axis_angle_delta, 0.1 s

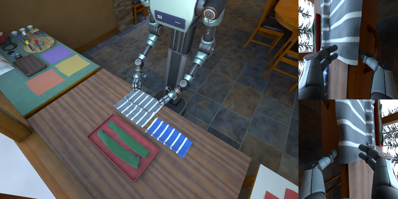R 369 -104 777, 70 46 -55, 62 0 79, 52, tips 0 -35 146, 12 34 147, -12 34 147. L 368 150 777, 74 -36 -57, -61 0 -79, 52, tips 0 35 146, 12 -34 147, -12 -34 147. Base. Camera 976 508 1724, -49 -38 -78, -62 79 0

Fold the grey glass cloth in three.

right position: 0.0 0.0 0.2; gripper: 4.6; thumb: 0.0 0.3 0.0; index: 0.0 -0.3 0.0; middle: 0.0 -0.3 0.0
left position: 0.0 0.0 0.3; rotation: 0.72 -0.65 -0.22 0.1; gripper: 4.7; thumb: 0.0 -0.3 0.0; index: 0.0 0.3 0.0; middle: 0.0 0.3 0.0
base: 0.0 0.0 0.0
